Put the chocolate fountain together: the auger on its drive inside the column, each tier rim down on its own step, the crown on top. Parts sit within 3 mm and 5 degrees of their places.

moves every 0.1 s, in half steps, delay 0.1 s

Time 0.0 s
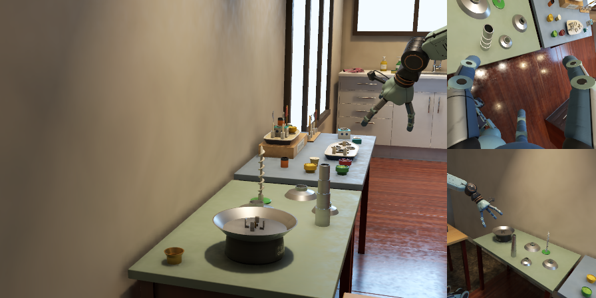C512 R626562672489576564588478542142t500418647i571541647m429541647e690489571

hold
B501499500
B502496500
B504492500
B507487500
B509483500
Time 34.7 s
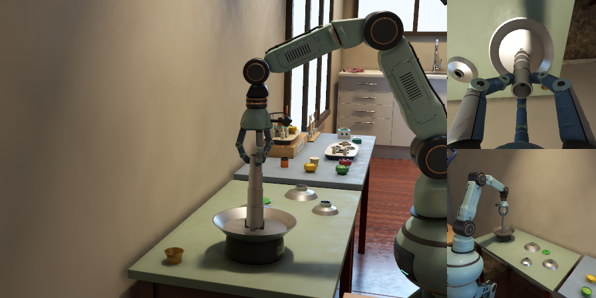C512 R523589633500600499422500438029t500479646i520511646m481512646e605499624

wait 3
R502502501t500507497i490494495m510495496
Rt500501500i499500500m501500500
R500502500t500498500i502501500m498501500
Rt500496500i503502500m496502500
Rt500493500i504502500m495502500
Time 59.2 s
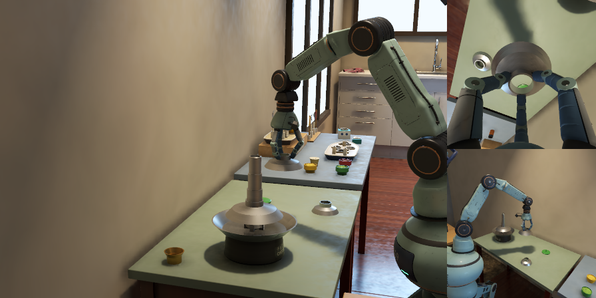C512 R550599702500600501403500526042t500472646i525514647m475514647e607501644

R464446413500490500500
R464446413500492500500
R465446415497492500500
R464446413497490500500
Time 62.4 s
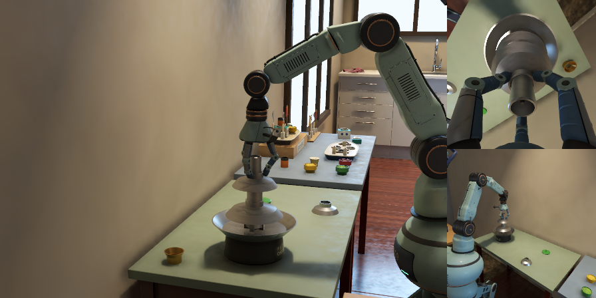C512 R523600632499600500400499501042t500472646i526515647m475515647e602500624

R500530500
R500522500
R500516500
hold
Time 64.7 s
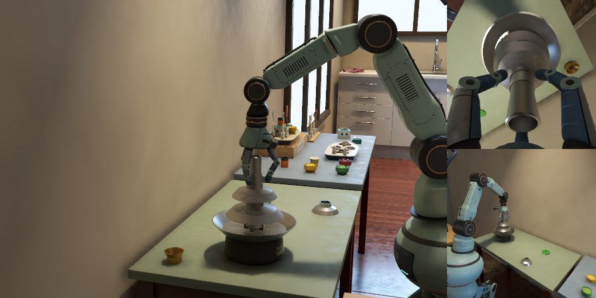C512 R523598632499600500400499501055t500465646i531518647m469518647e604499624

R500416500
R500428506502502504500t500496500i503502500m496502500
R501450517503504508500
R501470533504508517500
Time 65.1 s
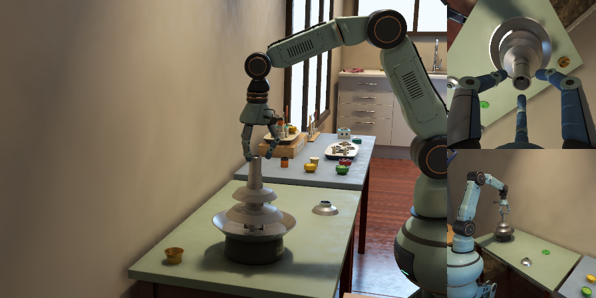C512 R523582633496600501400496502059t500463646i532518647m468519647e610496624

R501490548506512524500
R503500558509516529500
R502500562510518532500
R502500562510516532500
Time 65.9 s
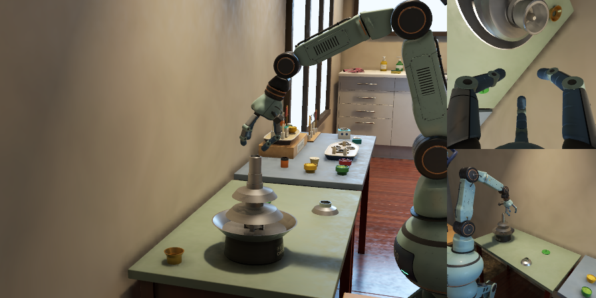C512 R522580658457589517414454521063t500461646i534519647m466520647e626491622

R513514571514518530500
R518518571514518530500
R524524576515518529500
R528530569512516526500
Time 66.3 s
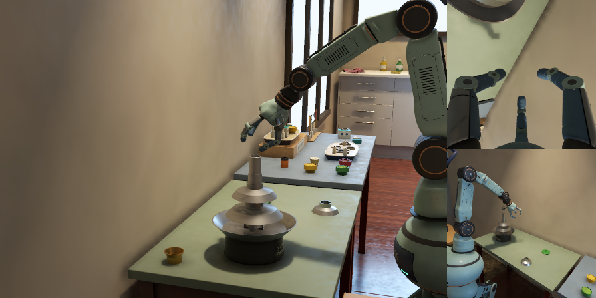C512 R524582674441574532430433526063t500461646i534519647m466520647e628490622

R529532559510514522500
R530530554510514516500
R536534557510516513500
R546546563507518514500
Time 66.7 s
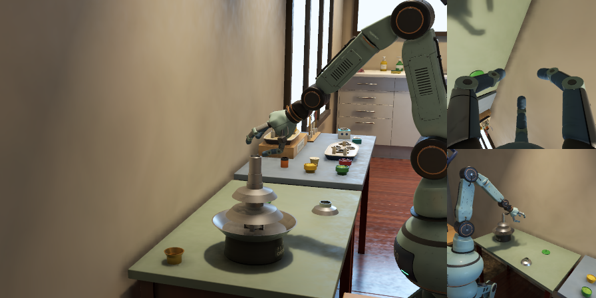C512 R530589687434562543444422527063t500461646i534519647m466520647e624492625

R556556567502520510500
R563558565499522504500
R566554559494524498500
R568550550488528492500
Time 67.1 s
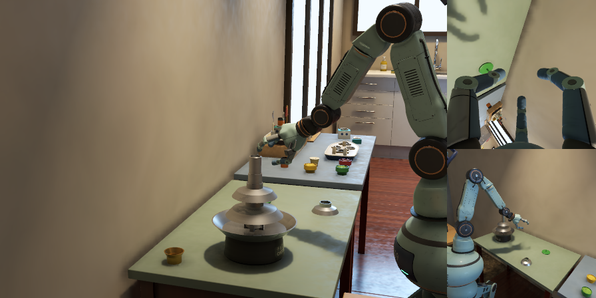C512 R542601702438558553453419535063t500461646i534519647m466520647e616494633

R563542541484528489500
R556536533479526485500
R553532527476526485500
R551530523475524486500
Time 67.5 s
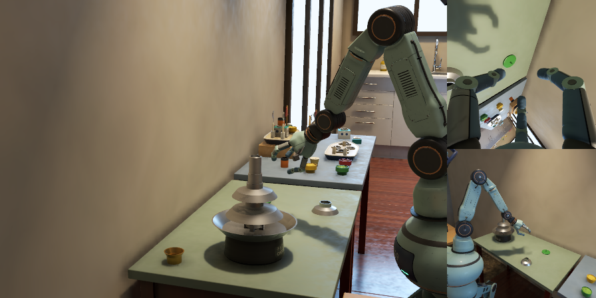C512 R556610711455570555455429554063t500461646i534519647m466520647e615495636

R551528523475524486500
R550528522476524488500
R550526519475524489500
R551526520475524489500
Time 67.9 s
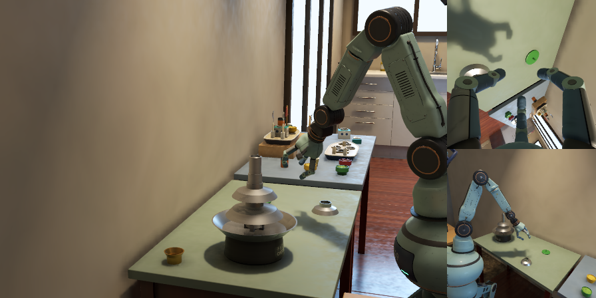C512 R567617715472584547461445574063t500461646i534519647m466520647e614497641

R553526521475524489500
R551526520475526489500
R550524519474526491500
R548524520475524492500
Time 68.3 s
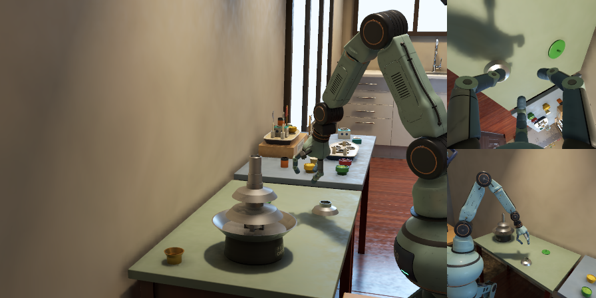C512 R578623719487593534472464589063t500461646i534519647m466520647e613499648

R546528521474524494500
R544530522474526494500
R539532525475526495500
R533532526474522496500
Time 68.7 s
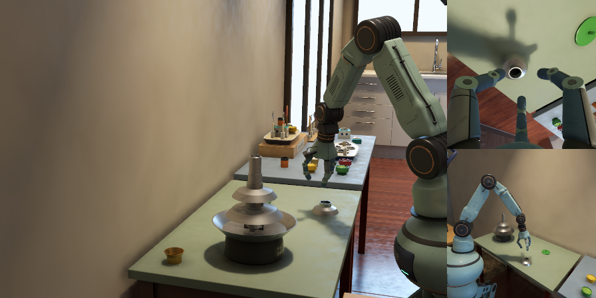C512 R589629724497599516489484598063t500461646i534519647m466520647e611505660

R525528524476518498500
R516522519483514498500
R508516512491508498500
R503506505
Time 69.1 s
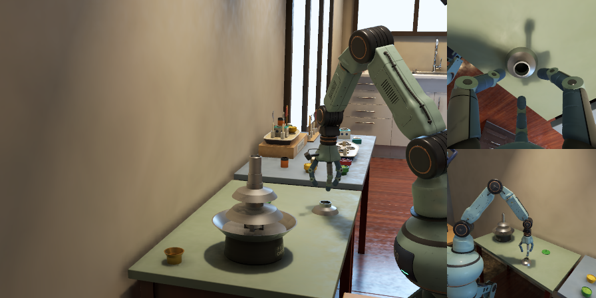C512 R594635728500600501502499600063t500461646i534519647m466520647e611510670

hold
R500500500
hold
hold
R500510500t500502500i497499500m502498500
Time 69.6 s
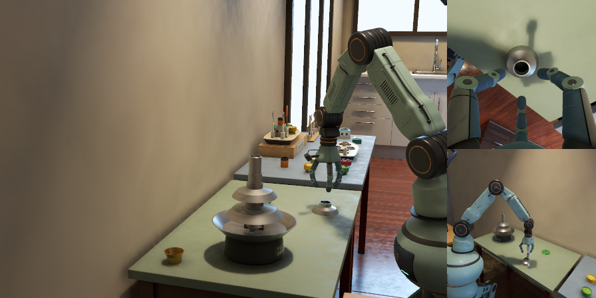C512 R594635729501600500502500600063t500461646i534519647m466520647e611511670

R498522499t500504500i495497500m505497500
R498538499t500504500
R497548500t500504500i496498500m505497500
R497546500t500501500i497498499m503499499
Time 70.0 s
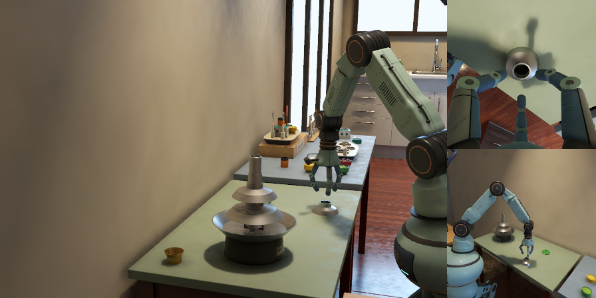C512 R594641728501600500502500600053t500465646i529517647m470517647e609514674

R500542500t500505499i493496498m507496498
R501532498t500502500i497498499m503498499
R500522500t500505499i493496498m507496498
R500512500t500500501i503502501m497501501
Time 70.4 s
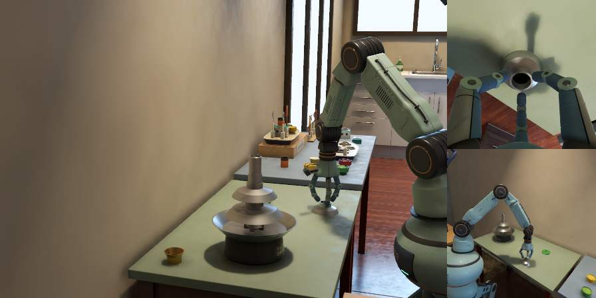C512 R593650728501600500502500600043t500468646i525514646m475515645e607518677

Ri504502501
Rt500498501i505503502m496503502
Rt500505500i497498501m503499501
Rm504498500
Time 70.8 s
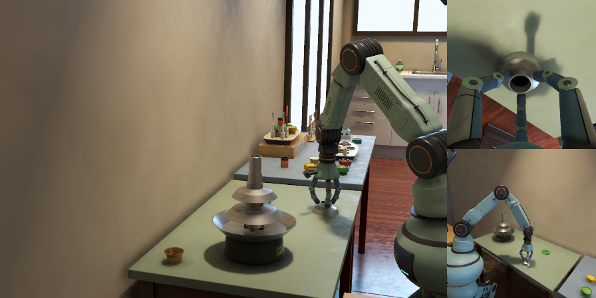C512 R593651728501600500502500600047t500468647i527516647m472516647e607519677

Rt500505500i495497500m505497500
Ri495497500m505497500
Rt500503499i495497498m504497498
Rt500508497i490494496m509494496
Rt500512495i485492493m514492493
hold
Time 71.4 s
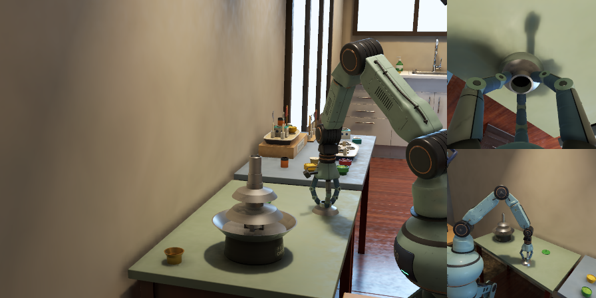C512 R593651728501600500502500600037t500474646i522513647m477514646e607519677

hold
hold
R498488499
R497474497
R492460488500498500500
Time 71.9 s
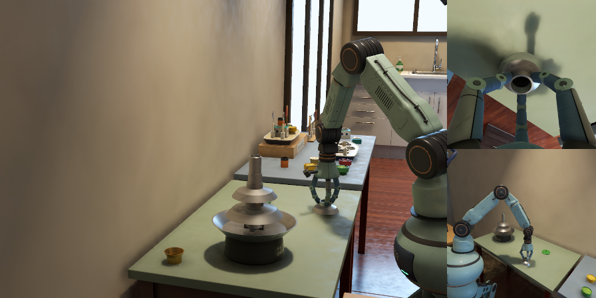C512 R593648728501600501502499600037t500474646i522513647m477514646e607517676

R484450476499496502500
R467444459500492500500
R454442443500488500500
R449438433498488499500
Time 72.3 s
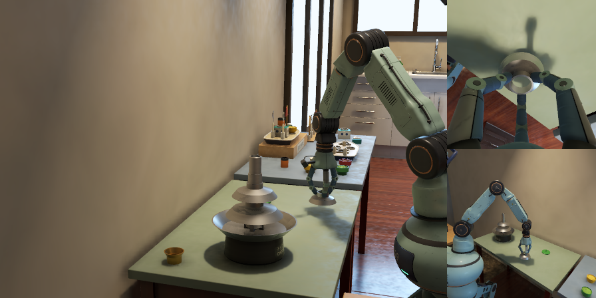C512 R587636719500600501496499600037t500474646i522513647m477514646e608509665

R448436432497488500500
R447436433499486502500
R448438432500486500500
R449438433498486499500
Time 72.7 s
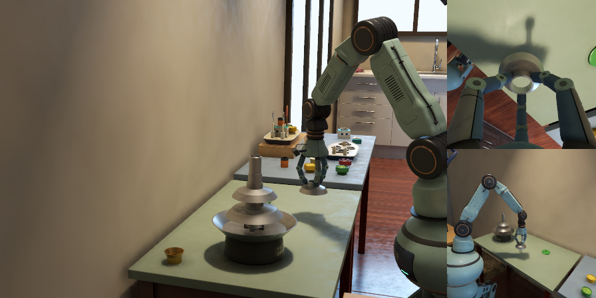C512 R576622704500600501486499599037t500474646i522513647m477514646e610501649

R447436433497486500500
R447436433499486502500
R448436432499486502500
R448438432497488500500
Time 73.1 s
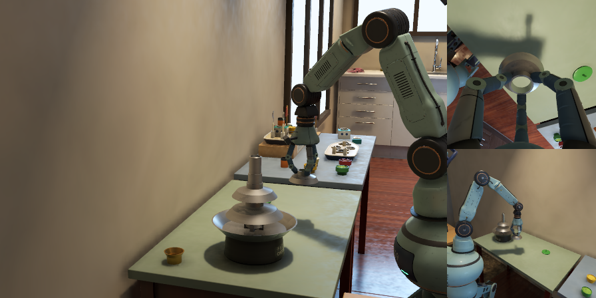C512 R564608689500600501476499597037t500474646i522513647m477514646e614496637

R448438432497488500500i487491493m513491494
R448438435499486502500
R447436433499486502500
R447436433498486499500
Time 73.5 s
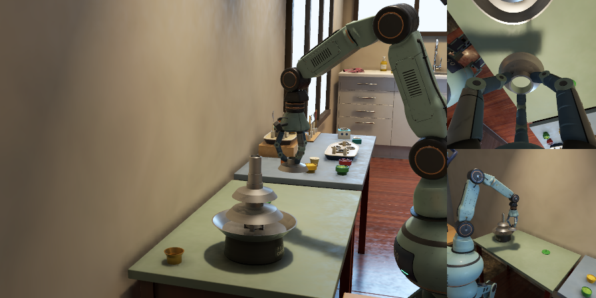C512 R553594673500600501466499594037t500473646i522512646m476513646e618493629

R447438433498486499500
R447438433499486502500
R448438432499486502500
R446440430497486500500
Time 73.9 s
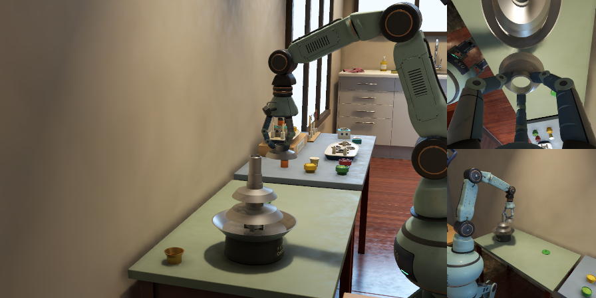C512 R542580658500600501456500590037t500473646i522512646m476513646e619493626

R445448429497488500500
R440468425499488502500
R439492421499486502500
R446516430497488500500
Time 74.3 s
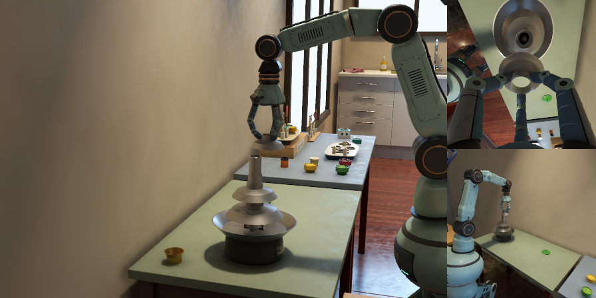C512 R530573641500600500448500585037t500473646i522512646m476513646e614495625

R454532443498490499500i488492495
R470530461500492500500
R483520477
R494510492499498502500
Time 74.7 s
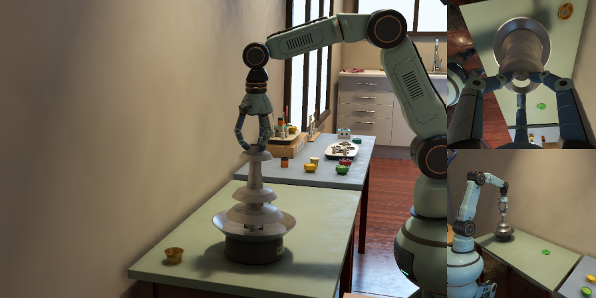C512 R523579632500600500443500582037t500473646i522512646m477513646e607498624

hold
hold
hold
hold
R500506500
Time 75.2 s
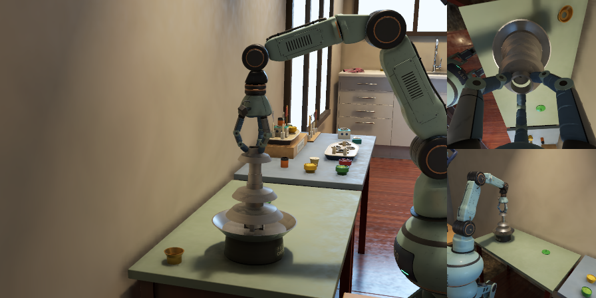C512 R522579632500600500442501582037t500473646i522512646m477513646e607498624

R500514500500500497500
R500518500
R500520500501500498500
R503530500
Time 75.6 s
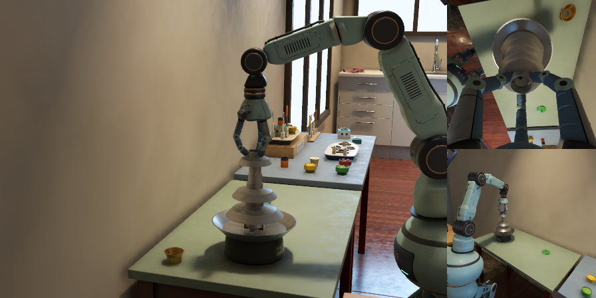C512 R522583632502600500442501582037t500473646i522512646m477513646e605498624

R501538498
R500540500
R500536500
R500526500
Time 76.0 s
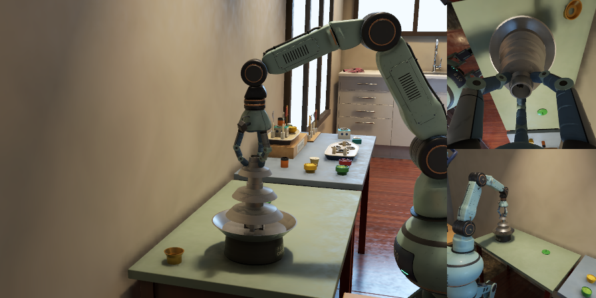C512 R523591632502600500442501582037t500473646i522512646m477513646e603500624

R500516500
R500508500
R500502500
R500500500
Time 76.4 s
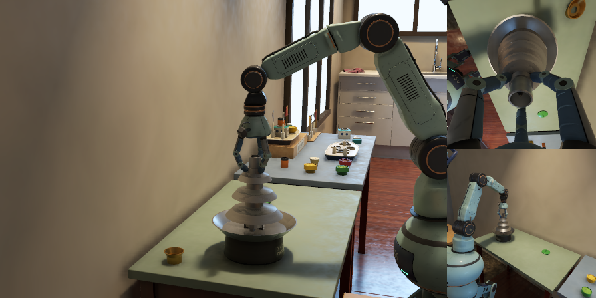C512 R523594632502600500442501582037t500473646i523513647m476513647e603500624

hold
hold
Rt500506498i494496498m507496498
Rt500501500i499500500m501500500
Rt500498500i502501500m498501500
Rt500496500i503502500m496502500
Rt500495500i505503500m496502500
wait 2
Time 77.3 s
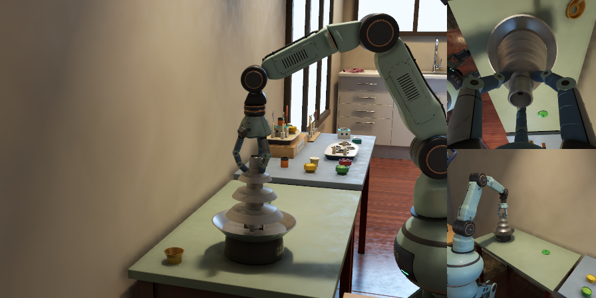C512 R523594632502600500442501582047t500468647i527515647m473516647e603500624

hold
hold
hold
R500492500
R500480500
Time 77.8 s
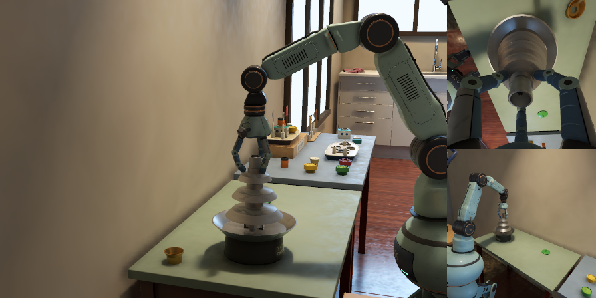C512 R523593632502600500442501582050t500467647i529516647m472516647e603500624

R500460500
R500436500
R493434499503504503500t500490500i508505500m491505500
R484452497510508506500
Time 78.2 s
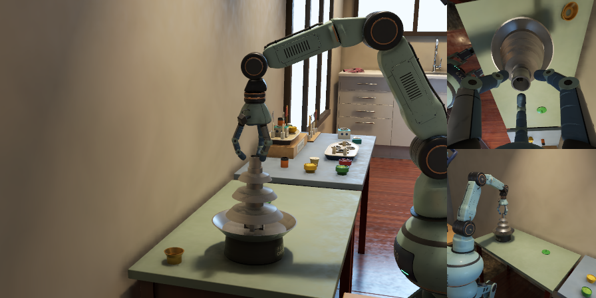C512 R522581632500600501443500583054t500465647i530517647m470517647e606498624

R475470495516514509500
R468478494521520513500
R466482494524522515500
R466484494523522520500
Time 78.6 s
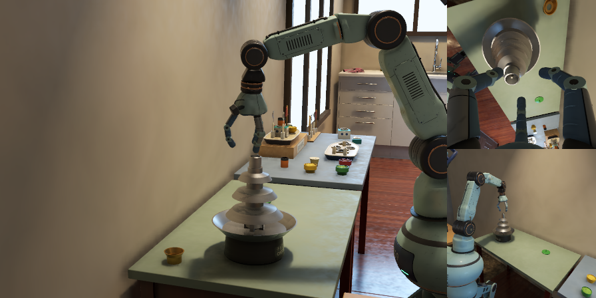C512 R515576631493598516456483588069t500457647i536521647m463521647e606498621

R463486494521522521500
R461486493519522521500
R458490493517522523500
R460492495518522526500
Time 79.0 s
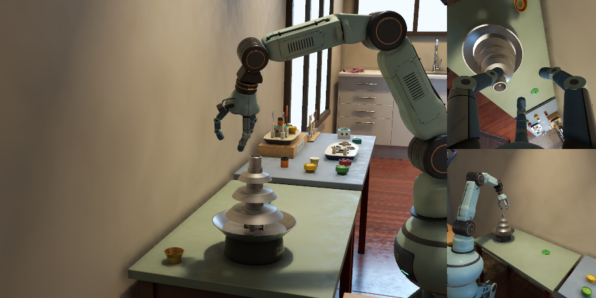C512 R507572630481593532476464590069t500457647i537521647m463521647e604499619

R460496495516522527500
R458498493513520527500
R456500494512520529500
R456502494512518529500
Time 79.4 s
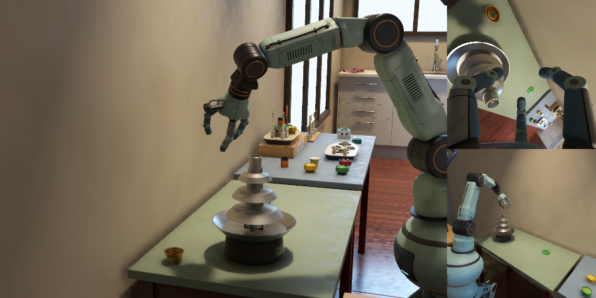C512 R497571628469584545499452588069t500457647i537521647m463521647e600501616

R456506494511516530500
R456510494507516532500
R454512495505516534500
R454516495505516534500
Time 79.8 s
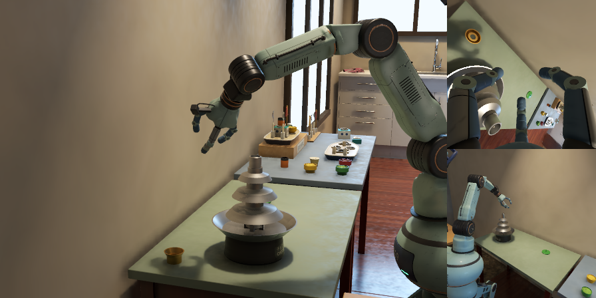C512 R486573627456572554522450584069t500457647i537521647m463521647e595505613

R456518494505512534500
R457520495501510533500
R464518496499508528500
R476512498500504518500
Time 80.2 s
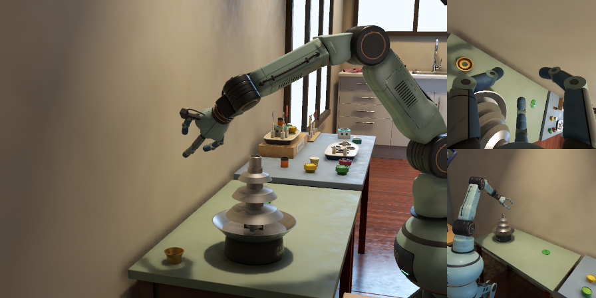C512 R477576626446560559540457581069t500457647i537521647m463521647e590509610

R489506498499502510500
R496502499
hold
hold
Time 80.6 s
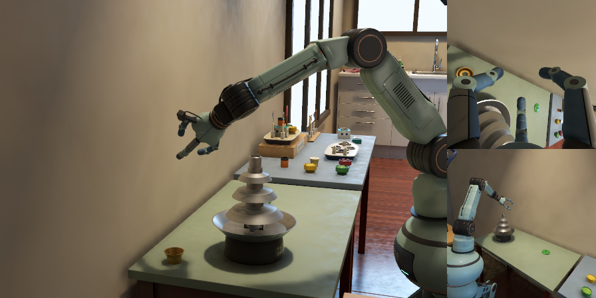C512 R475577625444558559543459581069t500457647i537521647m463521647e589510610

hold
B500505500
B500512500
B500520500
R501500496502500501500 B500526500
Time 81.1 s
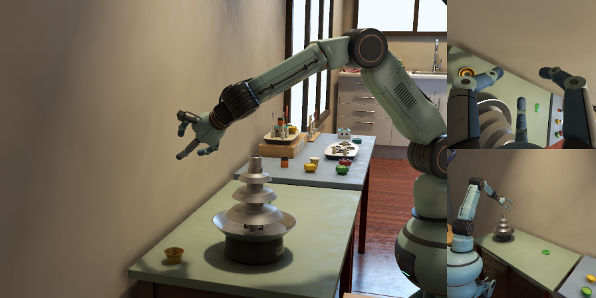C512 R475577621444558559543459581069t500457647i537521647m463521647e589510605

B500529500
B500529500
B500526500
B500520500
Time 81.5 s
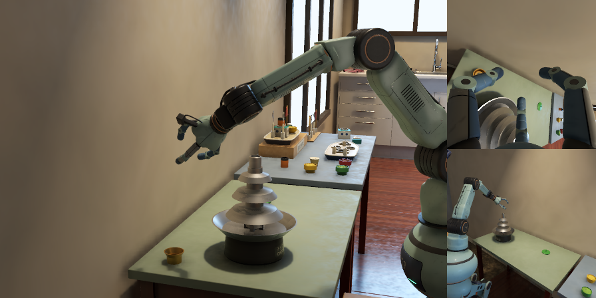C512 R476577608443557559543459580069t500457647i537521647m463521647e590510593

B500512500
R499500504
hold
hold
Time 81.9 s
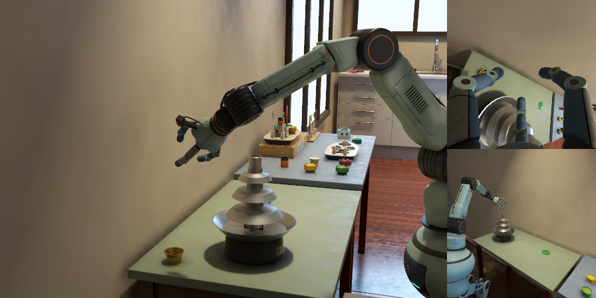C512 R476577605443557559543459580069t500457647i537521647m463521647e590510590

hold
hold
hold
hold
R496504502494498498500
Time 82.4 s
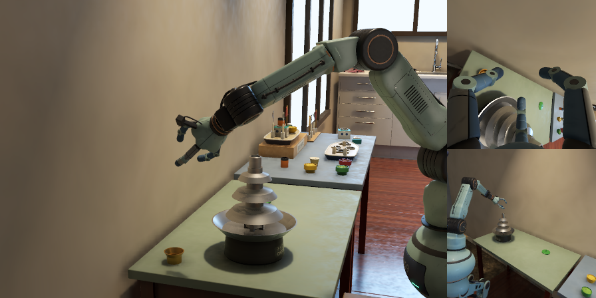C512 R476577605443557559543459581069t500457647i537521647m463521647e590510590

R490510502488496495500
R485516503484492494500
R479524503478488492500
R473528503472484492500
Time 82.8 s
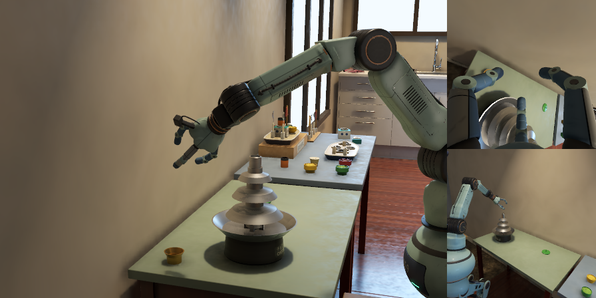C512 R473580605443565551538465586069t500457647i537521647m463521647e589511592

R470532504470482495500
R469536505469480500500
R469540505470478504500
R476546506472480508500
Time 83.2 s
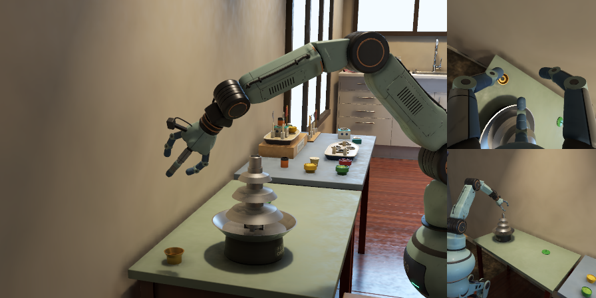C512 R467588605440575527524484596069t500457647i537521647m463521647e586513598

R485550505475484508500
R493554502478486510500
R499556502481490513500
R506558502487496515500
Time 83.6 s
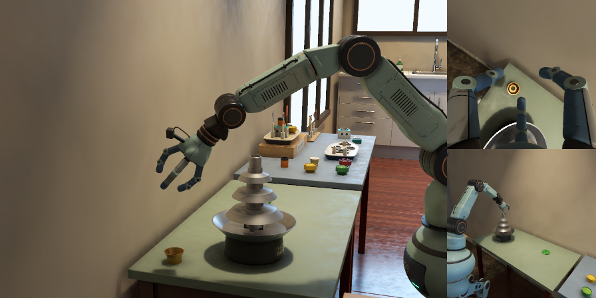C512 R463599605433574506513503599069t500457647i537521647m463521647e583515602

R511556502491498513500
R511544502497500510500
R508528499499502507500
R507522495500502506500
